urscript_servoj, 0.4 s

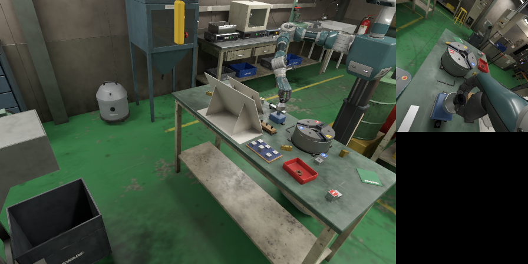R joints 95 61 -116 105 -62 42 127, 468 -158 973, -2 0 -100, 18 98 -1, 20, tips 14 28 124, 24 63 125, 6 64 125, -10 43 56, -22 42 50. Torso joints 784. Base. Camera 1586 723 1618, -42 -70 -58, -88 47 6
servoj([1.6519, 1.0622, -2.0251, 1.8409, -1.0867, 0.7324, 2.2093])
rq_move(202)
set_thumb([0.014, 0.028, 0.124])
set_index([0.024, 0.063, 0.125])
set_middle([0.006, 0.064, 0.125])
set_ring([-0.010, 0.043, 0.056])
set_little([-0.022, 0.042, 0.050])
set_torso([0.784])
set_base([0.000, 0.000, 0.0000])

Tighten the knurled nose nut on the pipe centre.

servoj([1.6673, 1.0794, -2.0484, 1.8731, -1.1389, 0.6707, 2.3178])
rq_move(240)
set_thumb([0.017, 0.041, 0.121])
set_index([0.023, 0.055, 0.123])
set_middle([0.006, 0.058, 0.123])
set_base([0.000, 0.000, -0.0002])
